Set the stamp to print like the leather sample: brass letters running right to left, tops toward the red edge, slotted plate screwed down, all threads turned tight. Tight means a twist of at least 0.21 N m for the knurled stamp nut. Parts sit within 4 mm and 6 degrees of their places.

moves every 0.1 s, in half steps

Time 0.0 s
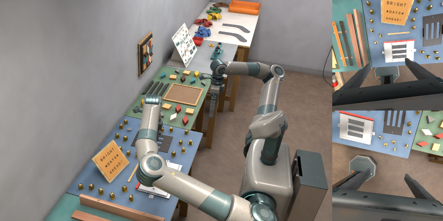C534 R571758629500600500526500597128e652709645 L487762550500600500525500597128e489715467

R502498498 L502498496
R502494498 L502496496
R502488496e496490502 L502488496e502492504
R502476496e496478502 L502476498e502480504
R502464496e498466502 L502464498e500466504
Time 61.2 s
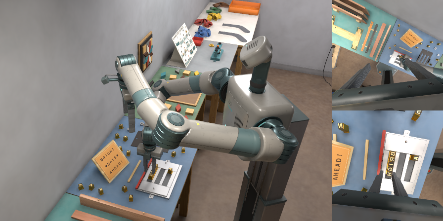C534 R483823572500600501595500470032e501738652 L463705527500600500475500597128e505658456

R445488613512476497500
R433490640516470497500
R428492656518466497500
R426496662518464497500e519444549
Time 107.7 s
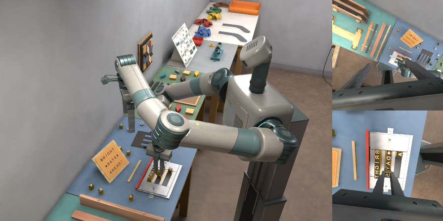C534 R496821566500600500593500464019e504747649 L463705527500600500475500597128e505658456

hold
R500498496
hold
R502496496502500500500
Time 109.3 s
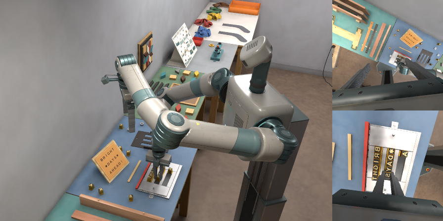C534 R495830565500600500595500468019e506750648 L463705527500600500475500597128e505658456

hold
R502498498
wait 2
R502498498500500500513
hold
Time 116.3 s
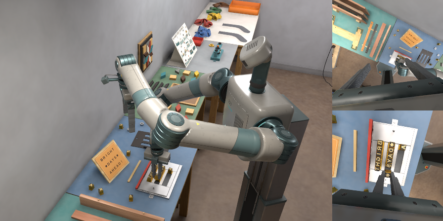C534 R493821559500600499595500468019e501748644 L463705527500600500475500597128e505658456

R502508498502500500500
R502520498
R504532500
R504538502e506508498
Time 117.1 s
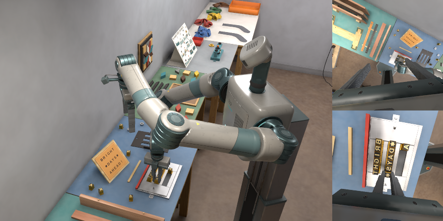C534 R493830560500600500595500468019e503751643 L463705527500600500475500597128e505658456

R502504498
hold
hold
hold
R504498498500500500513
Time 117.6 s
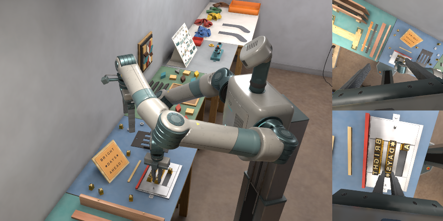C534 R493831560500600500595500468019e503751643 L463705527500600500475500597128e505658456

hold
hold
hold
R502490500
R502472500
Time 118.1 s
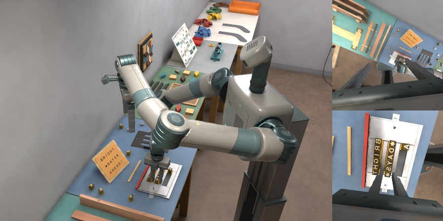C534 R494830560500600500595500468032e503751643 L463705527500600500475500597128e505658456

R502460502500502500500
R502456506500506500500
R499464520500516500500
R497476544500532500500
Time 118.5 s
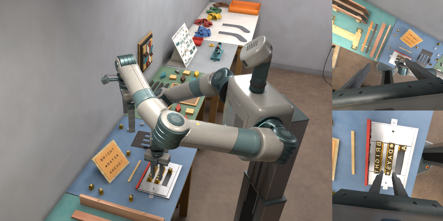C534 R493824561500600500594500465032e502748645 L463705527500600500475500597128e505658456

R497486578500554500504
R495490610500578500500
R493492636500594500500
R492492650500606500500
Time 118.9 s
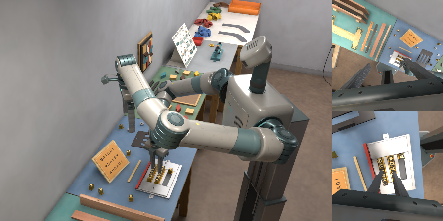C534 R492822574500600500577500437036e511743660 L463705527500600500475500597128e505658456

R494494658502610500500e579422611
R492494660502612500500
R490496660502612500500
R490498660502612500500
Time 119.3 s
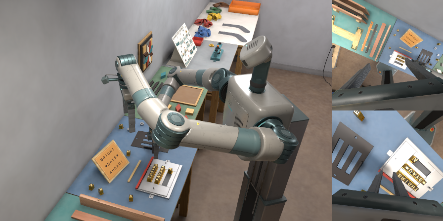C534 R490821605501600500515500401036e525729678 L463705527500600500475500597128e505658456

R492498660502612500500
R492500662502612500500
R492500662500612500500
R492502660500612502500
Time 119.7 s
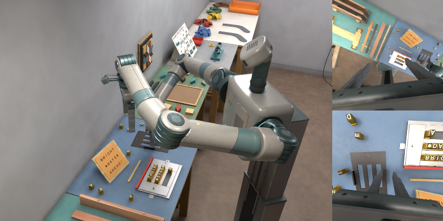C534 R488822629501600500458500409036e536712689 L463705527500600500475500597128e505658455

R490504660502612502500
R492506660502612500500
R490506660502612500500
R492506662502612500500
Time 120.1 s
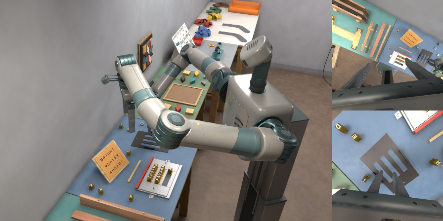C534 R486823660501600500407500463036e541700693 L463705527500600500475500597128e505658455

R492508658502610500500
R492510654502606500500
R493510638502596500500
R495508614502580500500
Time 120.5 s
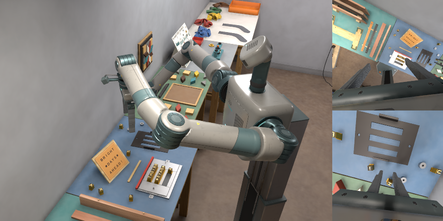C534 R484825687501600500403501526036e542696694 L463705527500600500475500597128e505658455

R497504580502558502500
R499502548502534502500
R503498522502516500500
R503498508
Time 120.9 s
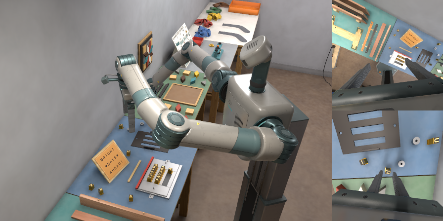C534 R483826698500600500414500551036e542697694 L463705527500600500475500597128e505658455

hold
hold
hold
R500512496
R500526494
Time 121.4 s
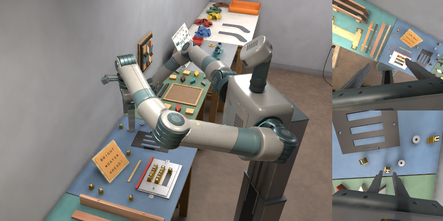C534 R483827698501600500414500551036e542698694 L463705527500600500475500597128e505658455

R500538494
R502538496
R502526498
R502512498500502502464
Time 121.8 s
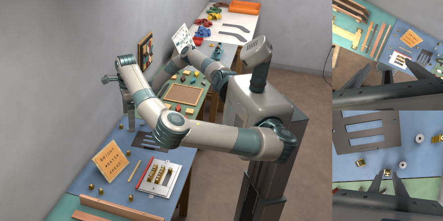C534 R482833698501600500414501551036e541704693 L463705527500600500475500597128e505658455

hold
R504498498
R504496498500500500500
hold
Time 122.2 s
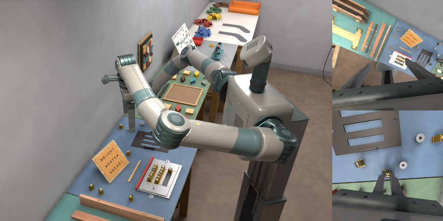C534 R483834698500600500414500552019e541704693 L463705527500600500475500597128e505658455

hold
R500494498
R502476498
R502454498
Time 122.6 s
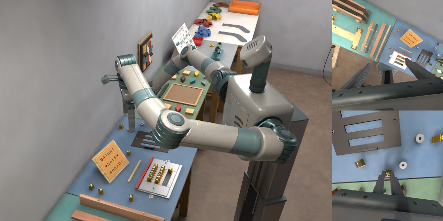C534 R482832698500600500414500552019e541704693 L463705527500600500475500597128e505658455

R504436494500496500500
R505434486500490500500
R510442467500476500500
R514454445500458500500
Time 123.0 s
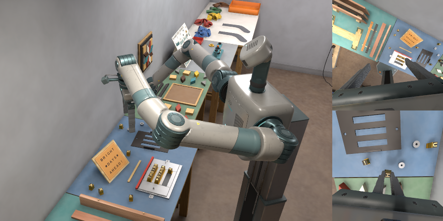C534 R483822695500600500410500544019e543694694 L463705527500600500475500597128e505658455

R522470413500434500500
R527480388500414500500
R531488368500400500500
R533490360498392500500
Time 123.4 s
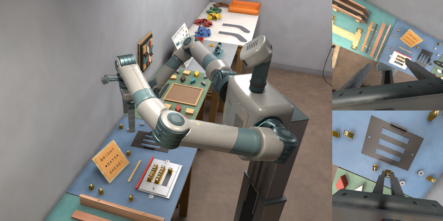C534 R487819676500600501400500495019e544690694 L463705527500600500475500597128e505658455

R533492354498388500500
R533492354498388500500
R533494354498388500500
R533496356498388500500
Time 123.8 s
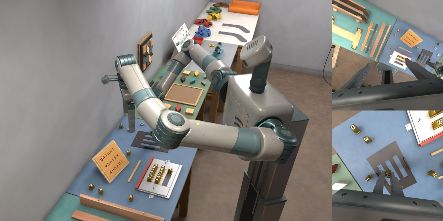C534 R493819651500600500425500434019e543695694 L463705527500600500475500597128e505658455

R533498356500388500500
R533498356500388500500e467584478
R533498354500388500500e460594469
R533498354498388500500
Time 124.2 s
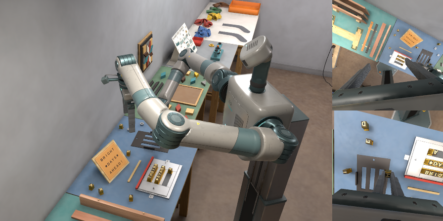C534 R498819627500600501482501402019e538708691 L463705527500600500475500597128e505658455

R533502354498388500500
R533502356498388500500
R533504356500388500500
R533504356500390500500
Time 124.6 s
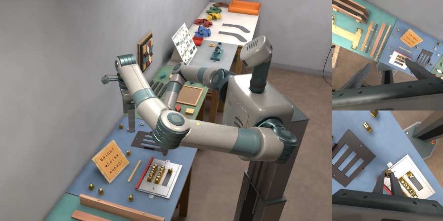C534 R504820603500600500547500412019e530727682 L463705527500600500475500597128e505658456

R533504358500392500500
R531504366498398500500e432590403
R527504386498412500500e436566410
R522504409500430500500e447548424
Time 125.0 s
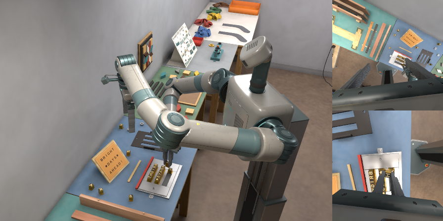C534 R509821581500600500588500452019e519743666 L463705527500600500475500597128e505658456

R516502441500454500500e465530448
R510500467500474500500
hold
R504498496500496500500
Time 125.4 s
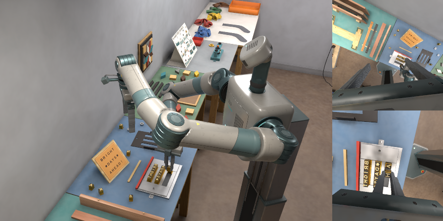C534 R510821575500600500594500467019e515748659 L463705527500600500475500597128e505658456

hold
hold
hold
R502508498
R502520498500498500500
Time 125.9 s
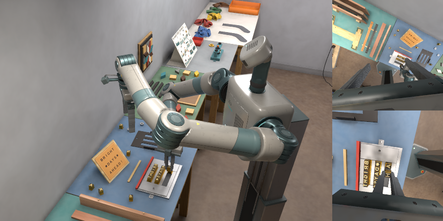C534 R510822575500600500595500467019e515748659 L463705527500600500475500597128e505658456

R504534500
R504540502
R504536502
R504528502
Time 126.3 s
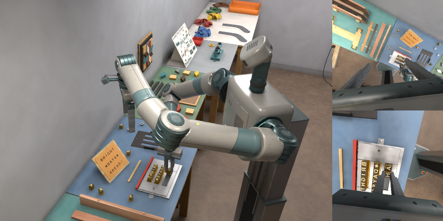C534 R510827575500600500595500468019e516750659 L463705527500600500475500597128e505658456

R504518500
R502510500
R502504500
hold
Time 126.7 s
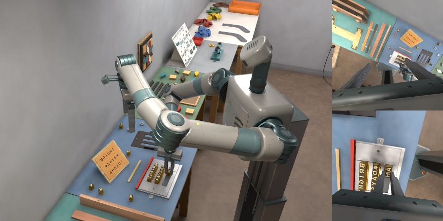C534 R510831576500600500595500468019e517750659 L463705527500600500475500597128e505658456

R504498498
hold
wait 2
R504498498500500500513
hold
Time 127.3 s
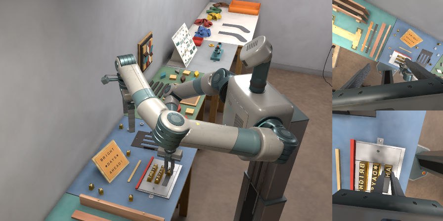C534 R511831576500600500595500468032e517751659 L463705527500600500475500597128e505658456

hold
hold
R500488500
R500472498
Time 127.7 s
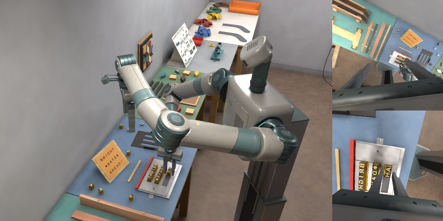C534 R511830576500600500595500468032e517750659 L463705527500600500475500597128e505658456

R502458500
R504454506500496500500
R511462523500486500500
R517472547500470500500
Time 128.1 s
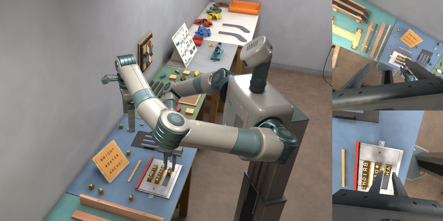C534 R511823578500600500596500473032e516747661 L463705527500600500475500597128e505658456

R527482580500448500504
R537488613500428500500
R547492637500410500500
R552496652500400500500
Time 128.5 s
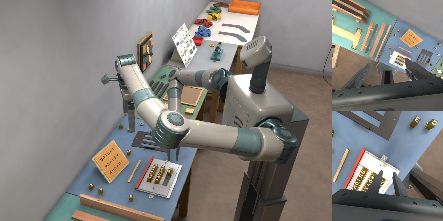C534 R517822597500600500599500515036e523733675 L463705527500600500475500597128e505658456

R554500660500396500500
R554504662500394500500
R552510660500396500500
R550514654500398500500
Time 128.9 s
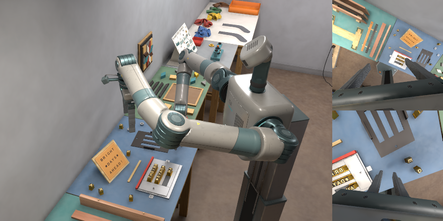C534 R525823625500600500572500570036e538708691 L463705527500600500475500597128e505658455

R545516639502408500500
R539514615502424500500
R529512582500444500500
R519506549500466500500
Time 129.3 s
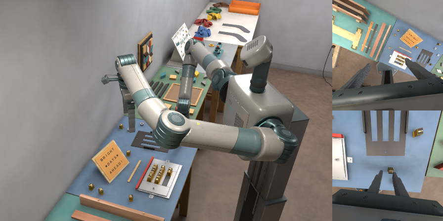C534 R531826644500600500536500593036e547693695 L463705527500600500475500597128e505658455

R511504523
R505500508502494500500
hold
hold
hold
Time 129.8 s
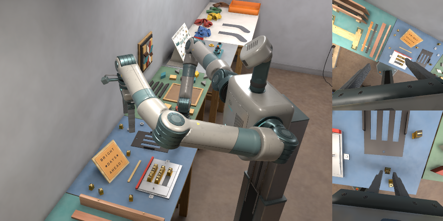C534 R532826646500600500531500595036e547692695 L463705527500600500475500597128e505658455

R502514498
R500528498
R500540498
R500538500
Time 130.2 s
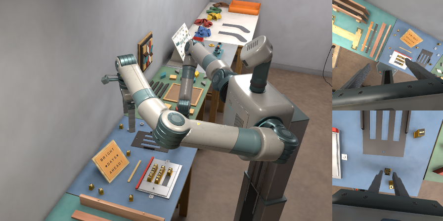C534 R531830646500600500531500595036e546695695 L463705527500600500475500597128e505658455

R502528498
R504512498500500500464
hold
hold
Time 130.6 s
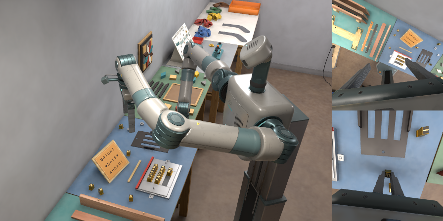C534 R531834646501600500531500595019e545698694 L463705527500600500475500597128e505658455

R502498498
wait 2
R502494498
R502478498
R502456498
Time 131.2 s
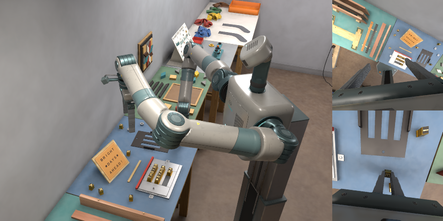C534 R531833646501600500531500595019e545698694 L463705527500600500475500597128e505658455

R500440496500502500500
R499432488500506500500
R492442467500518500500
R484454443500534502500
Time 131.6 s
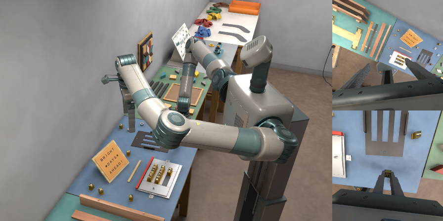C534 R531824645501600500533499594019e548690695 L463705527500600500475500597128e505658455

R470470412500552500500
R457480387500568500500
R446486370500580500500
R443490362500586500500e419616455
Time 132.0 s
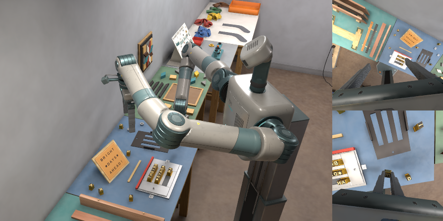C534 R524819627501600500566499575019e541702693 L463705527500600500475500597128e505658456

R441494358500588502500
R443498354500588502500
R449502352500588502500
R455504351500588502500
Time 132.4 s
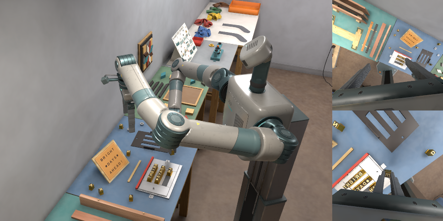C534 R514819603500600500595499532019e526723681 L463705527500600500475500597128e505658456

R463506353500586502500
R473508358500582500500
R486508379500570500500
R496506404500556500500e463572415
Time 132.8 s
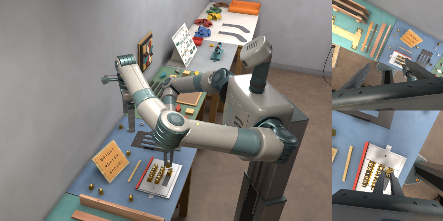C534 R509820581501600500599499489019e515744662 L463705527500600500475500597128e505658456

R502504438500536502500
R504500464498520502500
hold
R502498494
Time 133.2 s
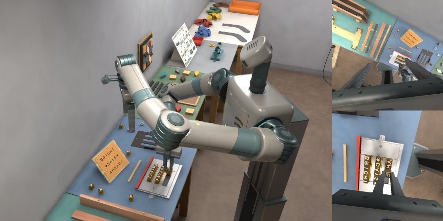C534 R509821571500600500595500468019e512750655 L463705527500600500475500597128e505658456

hold
hold
hold
hold
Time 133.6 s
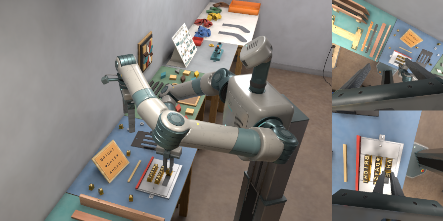C534 R509821571500600500595500468019e512750655 L463705527500600500475500597128e505658456

R502508496
R502520496502502500500
R502534498
R504538502
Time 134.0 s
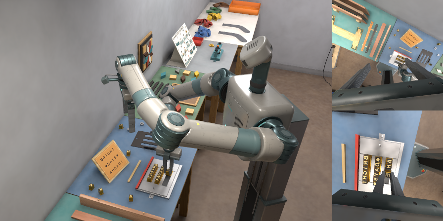C534 R509824570500600500595500468019e513751654 L463705527500600500475500597128e505658456

R504534504
R504528504
R504518500
R504512500
